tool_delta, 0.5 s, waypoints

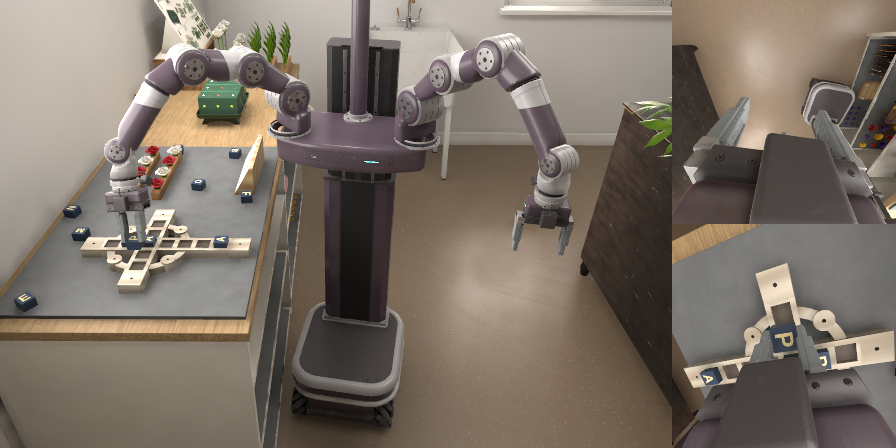R -521 822 1191, 7 94 -32, -99 10 8, 35. L 482 772 1084, 0 100 0, -98 0 18, 94. Base. Camera 932, 0 55 84, 100 0 0

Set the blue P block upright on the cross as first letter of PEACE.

R522494530502503492490 L500500500500500500500
